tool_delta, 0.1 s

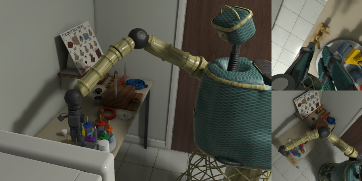R -288 848 1097, 0 100 -3, 1 3 100, 19. Camera 1005, 1 46 89, 100 -2 0

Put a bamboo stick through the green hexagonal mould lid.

R501500519501500500500
